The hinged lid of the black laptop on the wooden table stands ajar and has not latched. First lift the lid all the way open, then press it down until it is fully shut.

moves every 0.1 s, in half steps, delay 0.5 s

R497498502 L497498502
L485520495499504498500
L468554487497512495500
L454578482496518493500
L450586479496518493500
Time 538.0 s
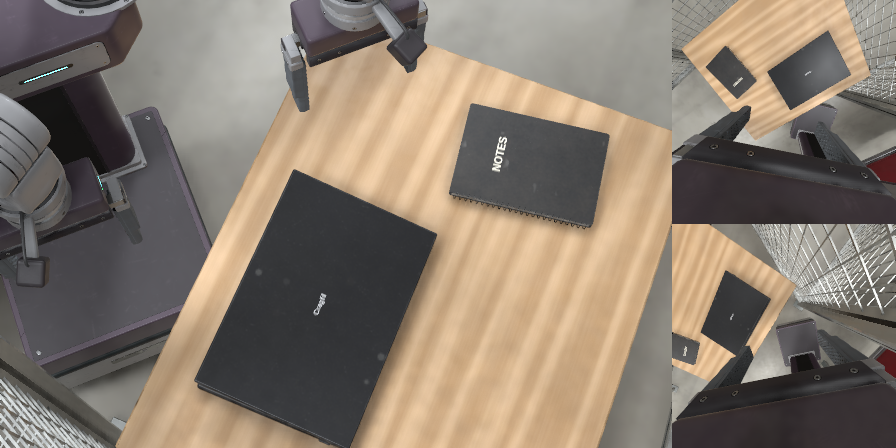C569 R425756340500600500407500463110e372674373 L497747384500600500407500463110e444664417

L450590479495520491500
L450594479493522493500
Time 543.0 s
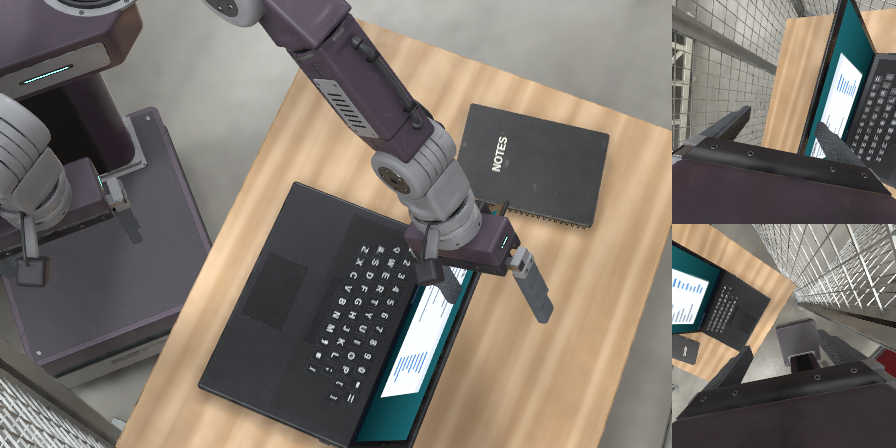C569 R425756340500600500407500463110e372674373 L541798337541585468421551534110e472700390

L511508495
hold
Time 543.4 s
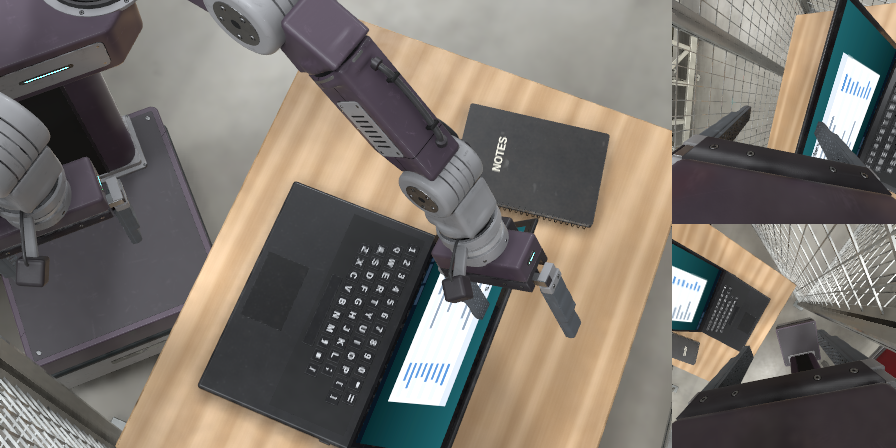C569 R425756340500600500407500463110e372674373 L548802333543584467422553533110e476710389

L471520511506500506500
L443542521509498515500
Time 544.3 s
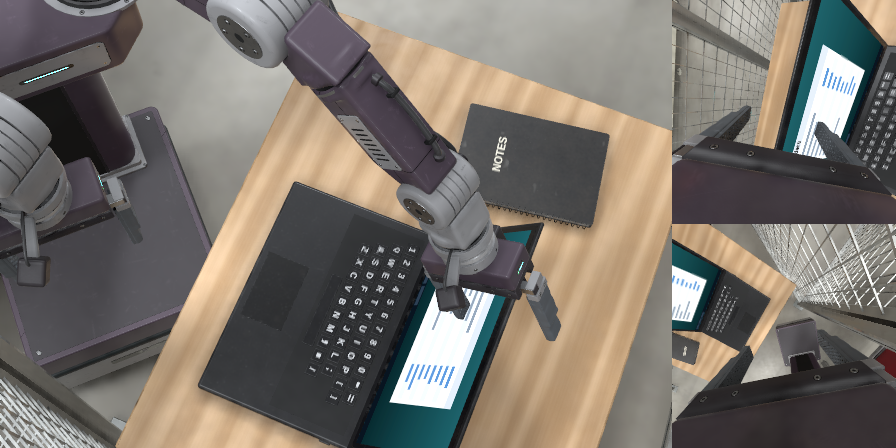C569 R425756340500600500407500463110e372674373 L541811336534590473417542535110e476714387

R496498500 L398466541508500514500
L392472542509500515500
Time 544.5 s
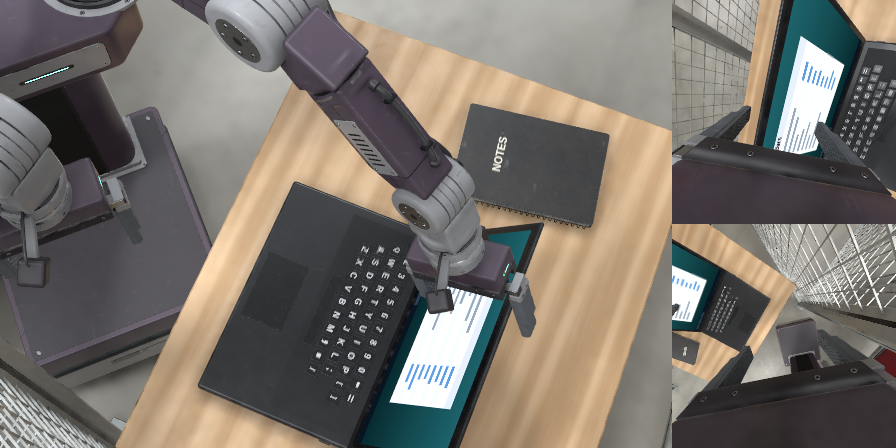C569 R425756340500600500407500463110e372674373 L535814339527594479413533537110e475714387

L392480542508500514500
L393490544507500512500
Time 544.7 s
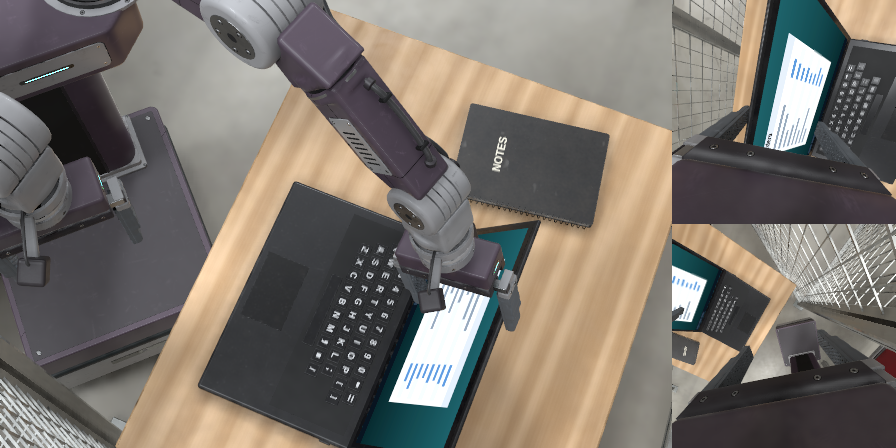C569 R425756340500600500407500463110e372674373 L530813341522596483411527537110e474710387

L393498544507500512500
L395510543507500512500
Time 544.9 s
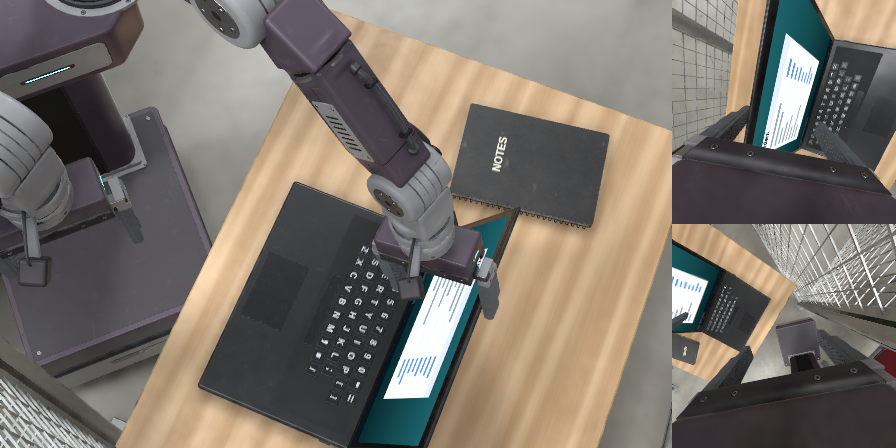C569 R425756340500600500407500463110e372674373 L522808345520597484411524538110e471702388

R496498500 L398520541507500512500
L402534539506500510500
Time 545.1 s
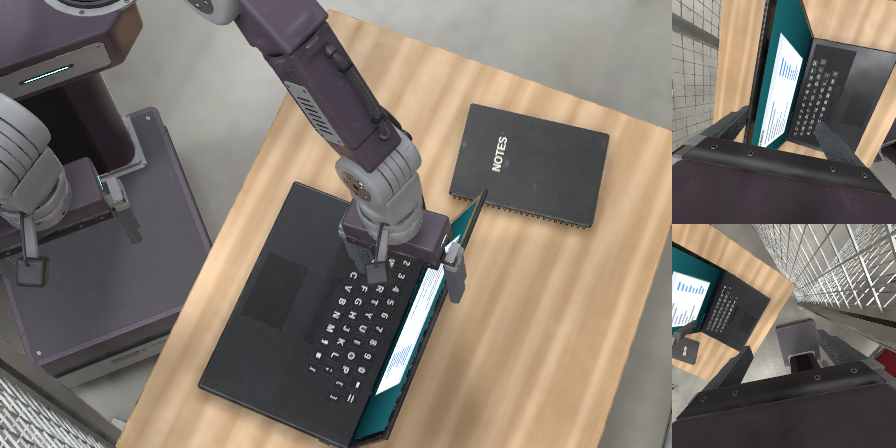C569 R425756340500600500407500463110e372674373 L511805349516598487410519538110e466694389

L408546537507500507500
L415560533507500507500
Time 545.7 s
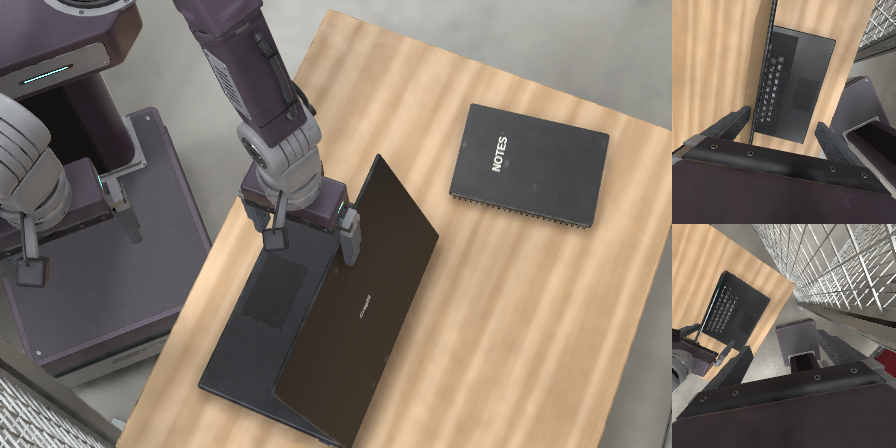C569 R425756340500600500407500463110e372674373 L480809363506600494408508539110e456684389

L461588517504500502500
L476576510
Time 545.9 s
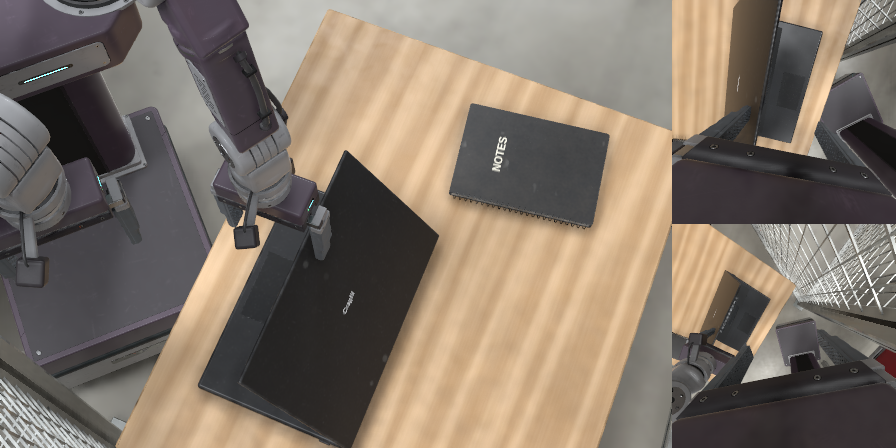C569 R425756340500600500407500463110e372674373 L471815366504600496408505539110e455687386

L485560507
L492540502
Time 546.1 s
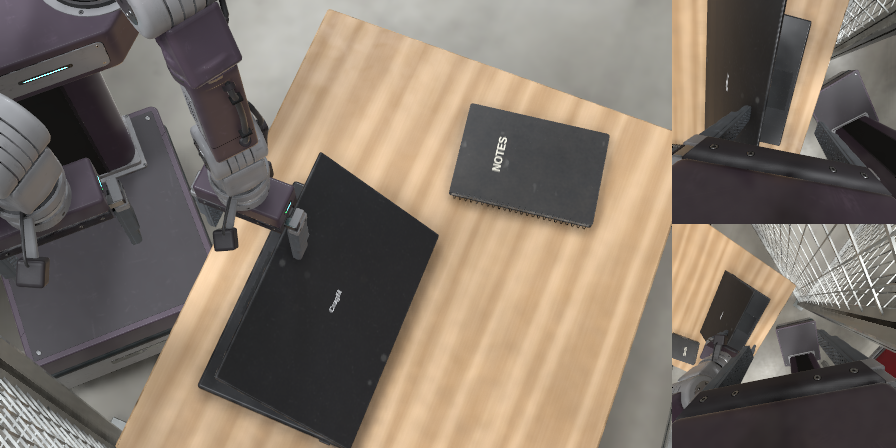C569 R425756340500600500407500463110e372674373 L464823369502600498408503539110e455692381

L495526503
L497518502
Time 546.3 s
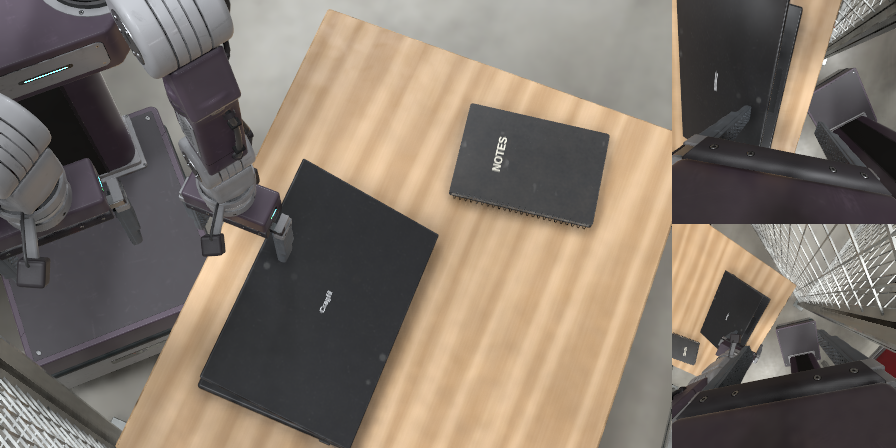C569 R425756340500600500407500463110e372674373 L459833371501600499408501539110e456701375

L498514501
L499510498
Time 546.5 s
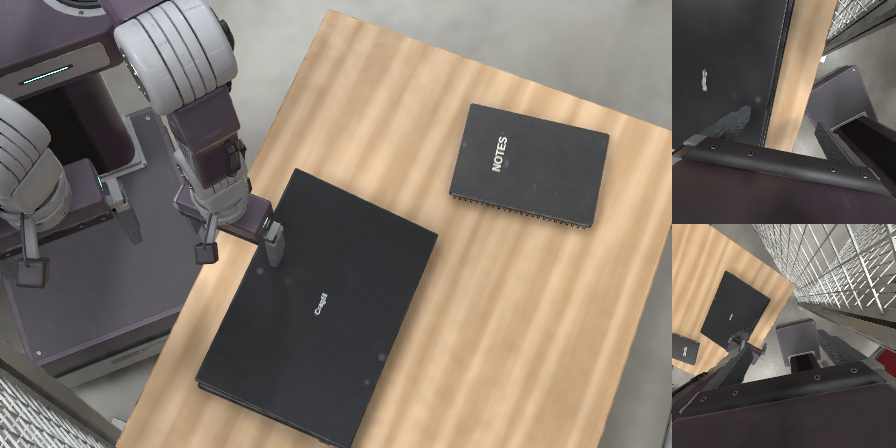C569 R425756340500600500407500463110e372674373 L456842373500600500408500539110e456710372

L498508501
L500508500
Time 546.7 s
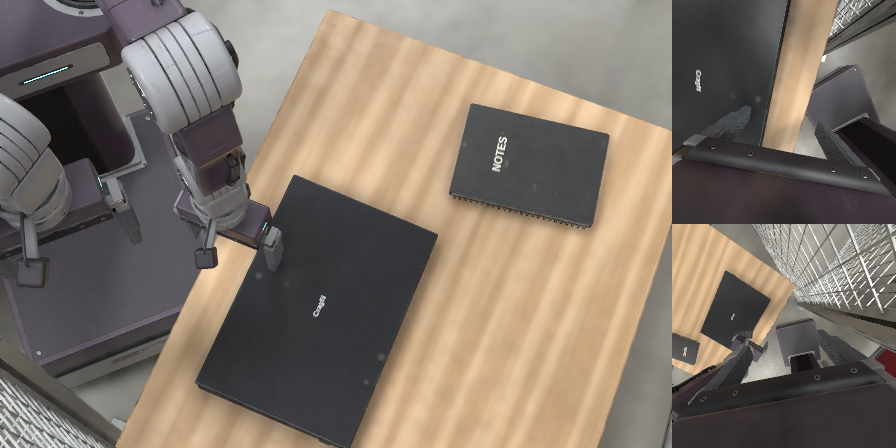C569 R425756340500600500407500463110e372674373 L455847373500600500408500539110e457715370

hold
hold
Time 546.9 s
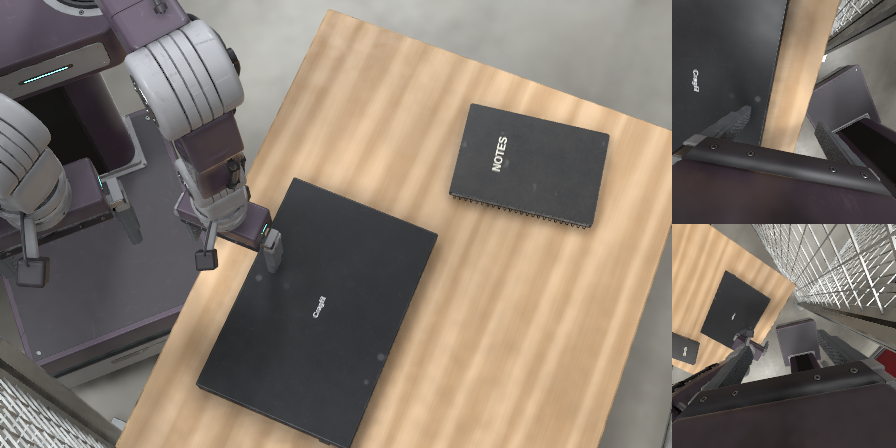C569 R425756340500600500407500463110e372674373 L455849373500600500408500539110e457717370

hold
L497466499
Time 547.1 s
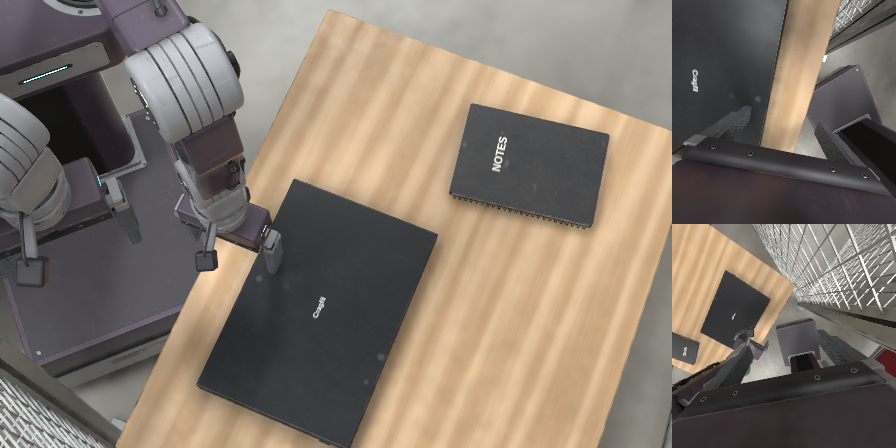C569 R425756340500600500407500463110e372674373 L455850373501600500408501539110e457718369

L496422500
L491394505
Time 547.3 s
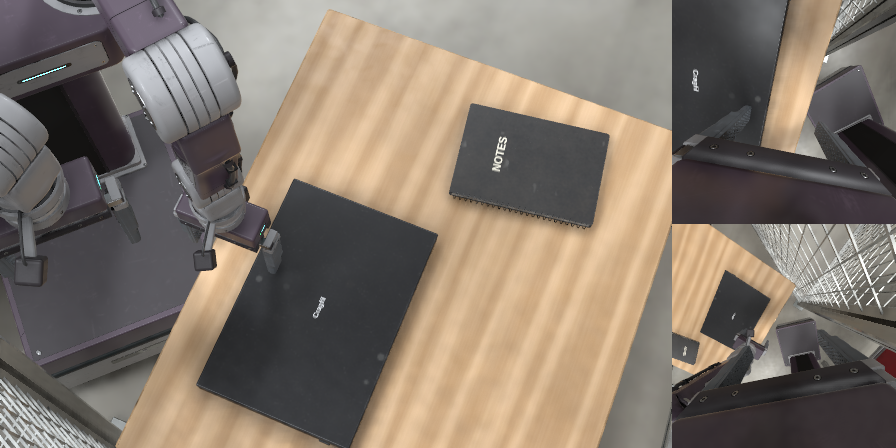C569 R425756340500600500407500463110e372674372 L455850373502600499408502539110e456718369

L486390508
L484392508
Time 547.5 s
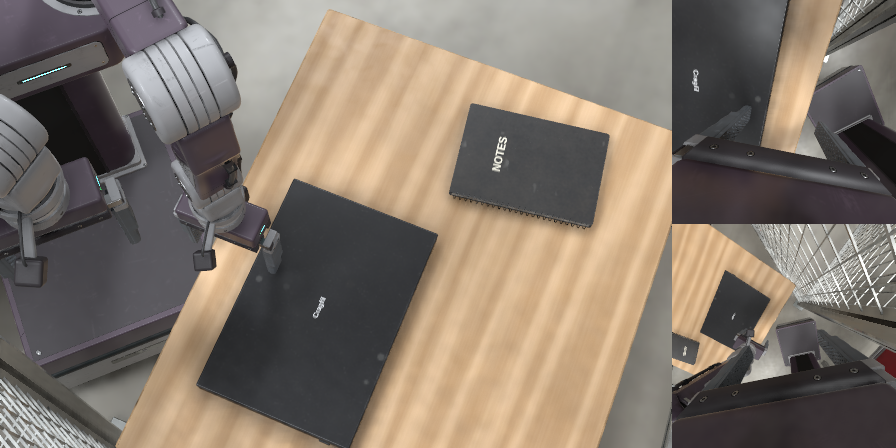C569 R425756340500600500407500463110e372674372 L455850373502600499408502539109e456718369

L481398507
L482414509
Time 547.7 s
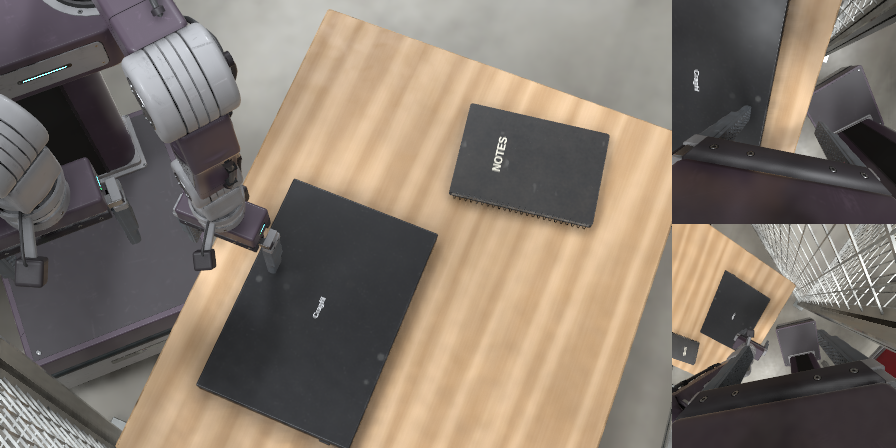C569 R425756340500600500407500463110e372675373 L455847373501600499408501539110e456716370

L485432507
L490462504
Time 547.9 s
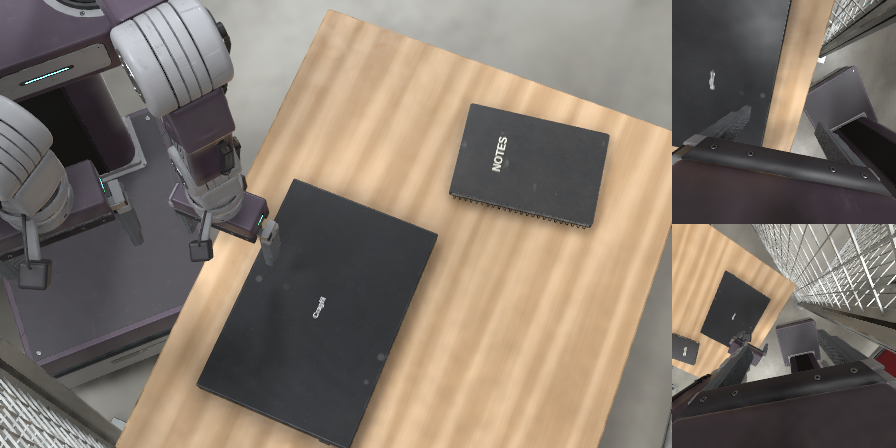C569 R425756340500600500407500463110e372675372 L455837373501600499408501539110e454705373

L495486503
hold
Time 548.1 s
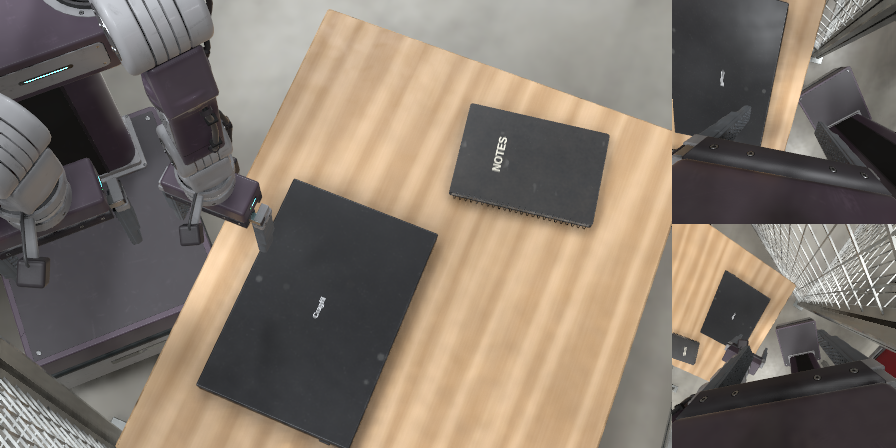C569 R425756340500600500407500463110e372674373 L453825374500600499408501539110e451693377

L498498501
hold
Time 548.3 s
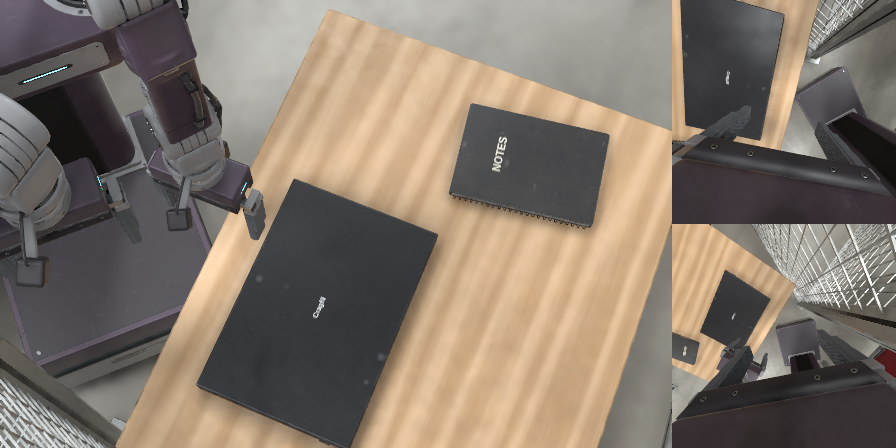C569 R425756340500600500407500463110e372674373 L451816375500600499408501539110e447684382

hold
L496496500
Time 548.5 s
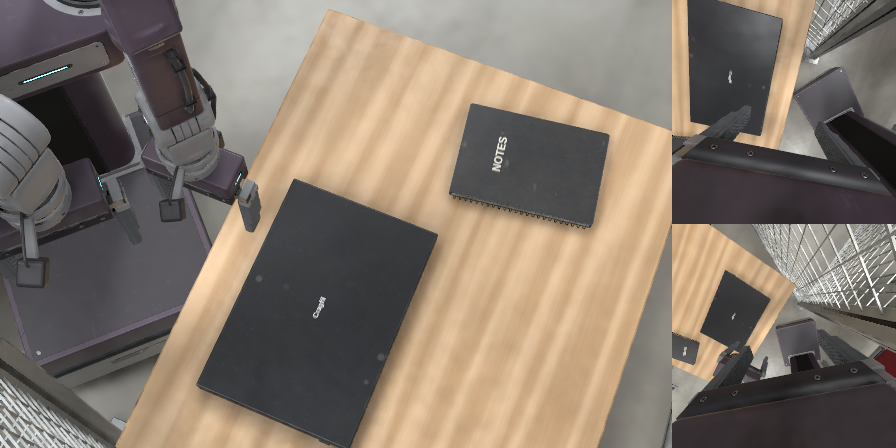C569 R425756340500600500407500463110e372674372 L451811375500600499408501539110e445680385

hold
hold
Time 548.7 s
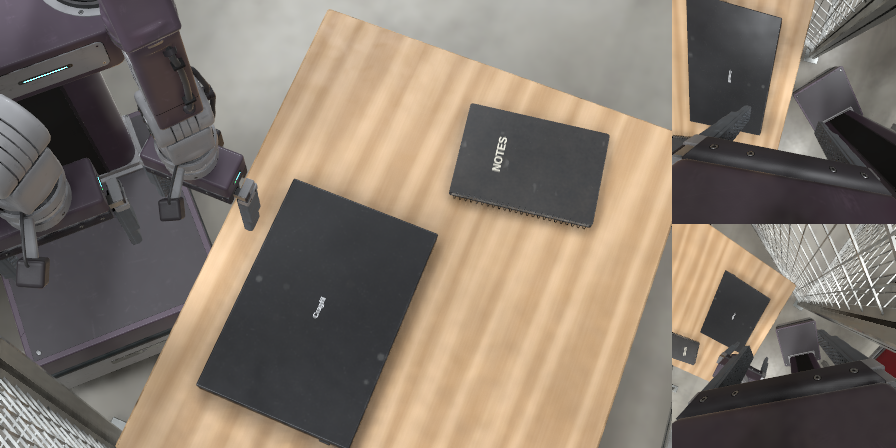C569 R425756340500600500407500463110e372674372 L450811375500600500408500539110e445680386

L497498502
hold
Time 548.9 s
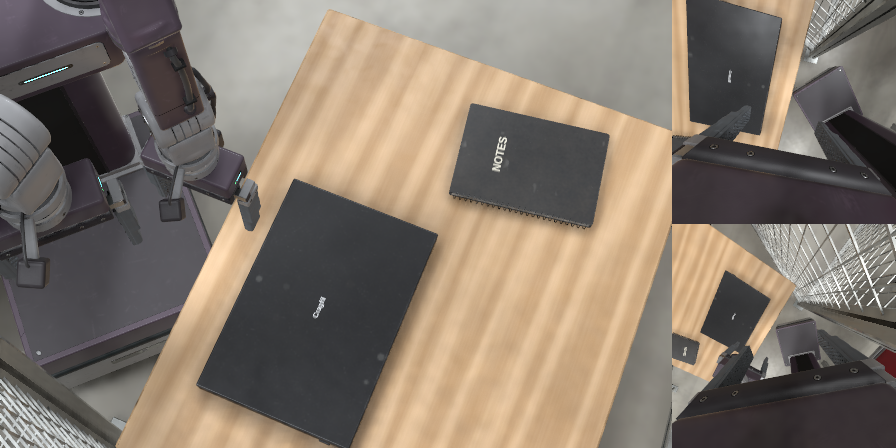C569 R425756340500600500407500463110e372674372 L451811375500600500408500539110e445680386

hold
hold
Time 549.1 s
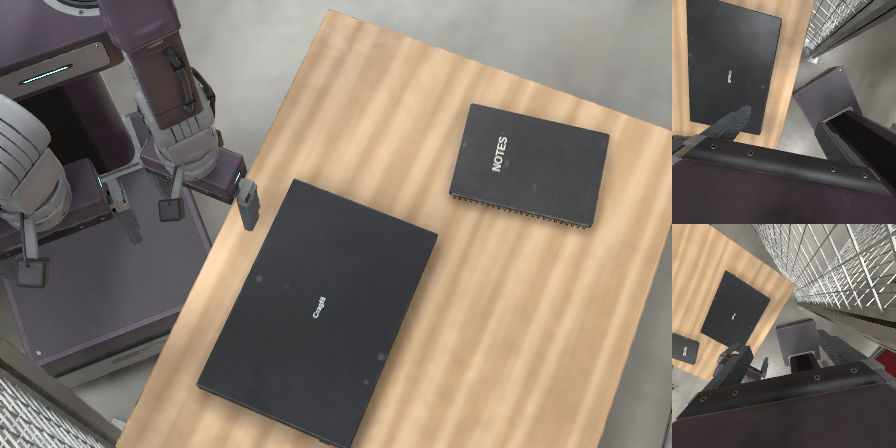C569 R425756340500600500407500463110e372674373 L450811375500600500408500539110e445680386

hold
hold
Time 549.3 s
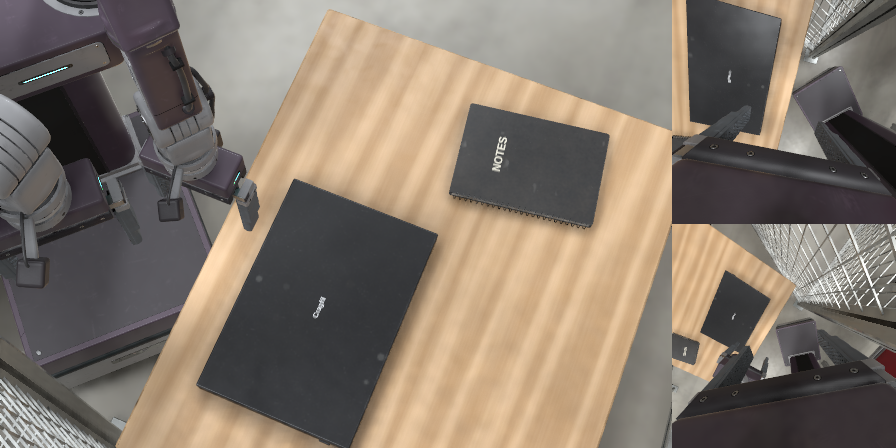C569 R425756340500600500407500463110e372674373 L450811375500600500408500539110e444680386

hold
hold
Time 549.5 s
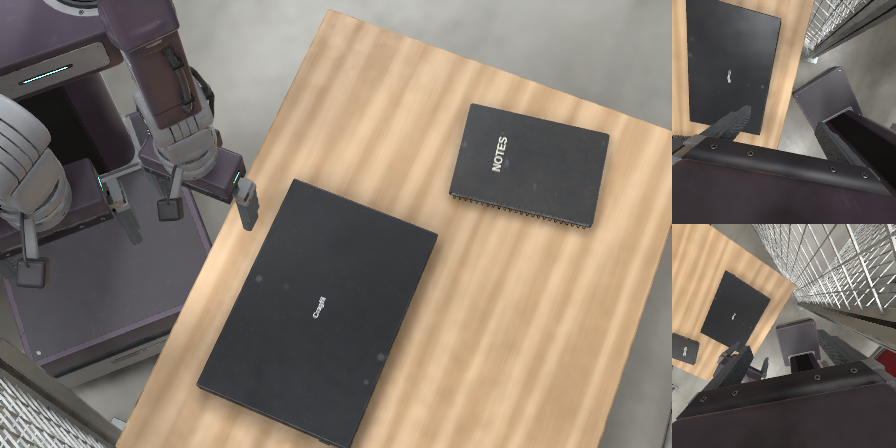C569 R425756340500600500407500463110e372674372 L450811375500600500408500539110e444680386

hold
hold
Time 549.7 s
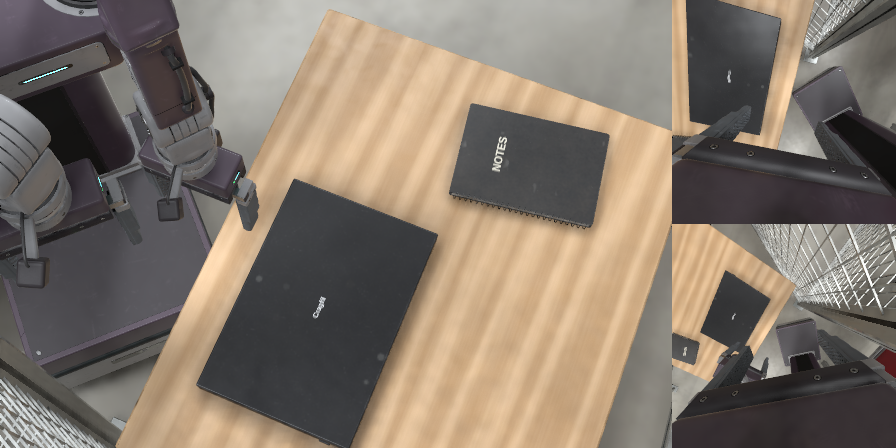C569 R425756340500600500407500463110e372674372 L450811375500600500408500539110e444680386

hold
hold
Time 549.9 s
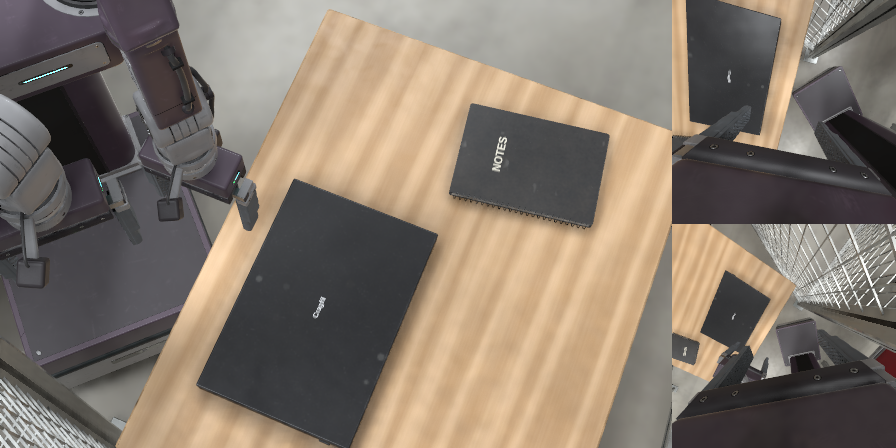C569 R425756340500600500407500463110e372674372 L450811375500600500408500539110e444680386

done
